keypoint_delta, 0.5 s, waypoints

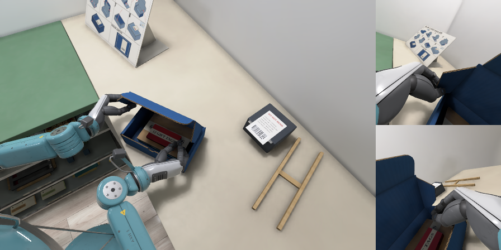R -20 559 258, 23 38 90, 97 0 -25, 0, tips 14 43 124, 22 52 126, 4 52 125. L -171 552 398, 88 36 31, 34 0 -94, 0, tips 18 -44 123, 23 -56 125, 4 -53 123. Base. Camera 644, 2 86 51, 100 -2 0

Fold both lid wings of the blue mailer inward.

R509495478495501501504501499t501494501i500506501m500507501 L502506501501504492499505501t500499500i500501500m500500500
